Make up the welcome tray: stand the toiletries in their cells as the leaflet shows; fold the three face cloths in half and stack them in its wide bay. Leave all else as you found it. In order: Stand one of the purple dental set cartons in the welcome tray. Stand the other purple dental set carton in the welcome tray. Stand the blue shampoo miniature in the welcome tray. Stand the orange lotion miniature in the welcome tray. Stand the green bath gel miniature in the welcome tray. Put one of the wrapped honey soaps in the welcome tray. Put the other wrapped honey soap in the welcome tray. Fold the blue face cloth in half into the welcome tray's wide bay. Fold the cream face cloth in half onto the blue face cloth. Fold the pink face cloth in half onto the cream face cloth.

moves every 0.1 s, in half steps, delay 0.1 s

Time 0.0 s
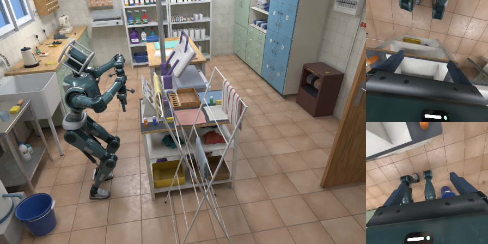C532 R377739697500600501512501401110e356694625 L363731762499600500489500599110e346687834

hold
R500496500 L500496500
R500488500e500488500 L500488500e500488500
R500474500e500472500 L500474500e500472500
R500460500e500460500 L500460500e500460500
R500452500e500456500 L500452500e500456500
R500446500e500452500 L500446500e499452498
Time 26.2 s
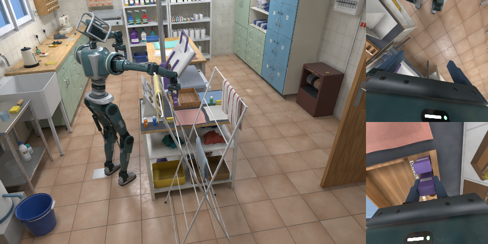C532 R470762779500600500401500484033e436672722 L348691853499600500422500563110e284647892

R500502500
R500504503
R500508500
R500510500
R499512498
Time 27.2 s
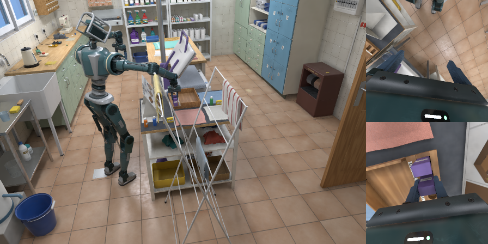C532 R470766779500600500401500484033e437673724 L348691853499600500422500563110e284647892

R498510501
R498508501
R500508500
R500500500
hold
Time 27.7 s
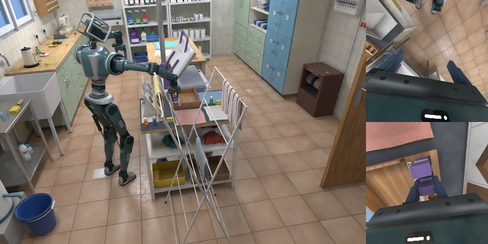C532 R470768779500600500401500484033e437674725 L347691853499600500422500563110e284647892

hold
hold
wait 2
R500500500500500500517
hold
hold
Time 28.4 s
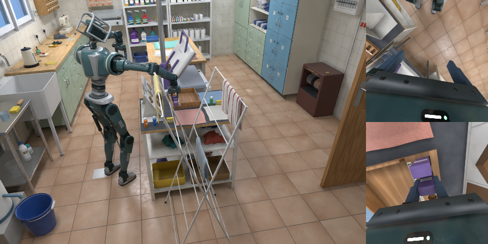C532 R470768779500600500401500484038e437674725 L348691853499600500422500563110e284647892

hold
hold
hold
R500484500500502500500
R500468500500506500500
R502448499500512500500
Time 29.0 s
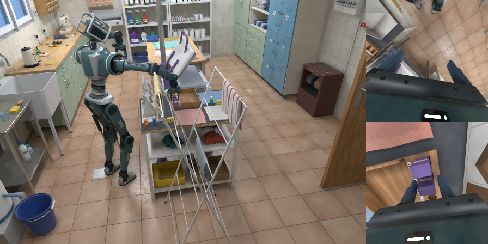C532 R470767779500600500401500484050e437673724 L348691853499600500422500563110e284647892

R502436499500516500500
R500432497500522500500
R498440494500526500500
R495462486498530501500
R496482481498534501500
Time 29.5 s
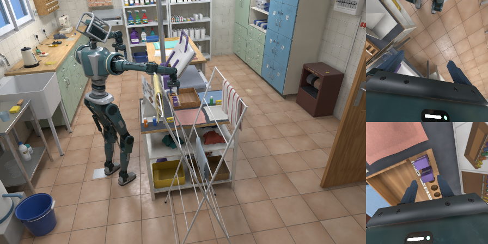C532 R470752779500600500400500500050e435670718 L347691853499600500422500563110e284647892

R495496479498536501500
R495498479498536501500
R495498479498536501500
R495498479500536500500
R495498479500536500500
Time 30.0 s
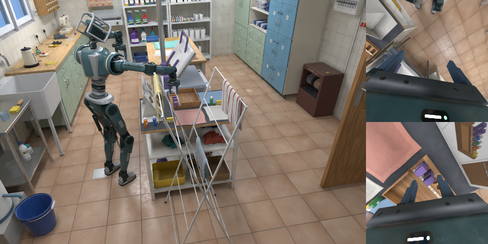C532 R469749774499600499405499531050e433670713 L348691853499600500422500563110e284647892

R495498479500536500500
R495498479498536501500
R495500479498536501500
R495498479500536500500
R495498479500536500500
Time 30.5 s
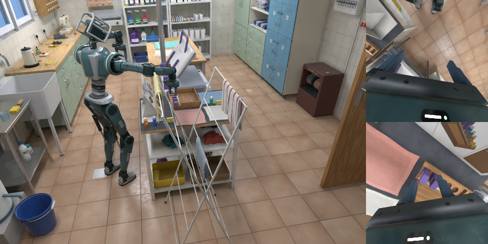C532 R467749768498600499420499561050e430670709 L348691853499600500422500563110e284647892

R495498479498536501500
R495498479498536501500
R495498479500536500500
R494498478500536500500
R493498480498534501500
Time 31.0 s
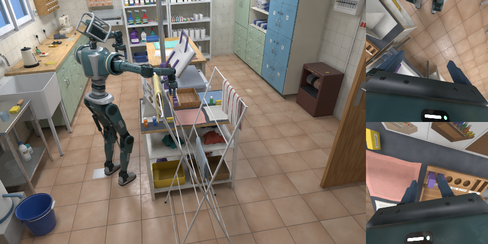C532 R466748763497600499444499583050e427670704 L348691853499600500422500563110e284647892

R495498479498534501500
R495500479498536501500
R495500479500536500500
R493498480500536500500
R495496479500536500500
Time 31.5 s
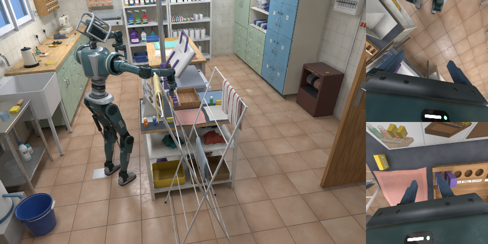C532 R464748757496600500474499596050e424670700 L348691853499600500422500563110e284647892

R495498479498536501500
R495498479498536501500
R494500478500536500500e483506483
R491500477500534500500e477508479
R488500474501536502500e477510479
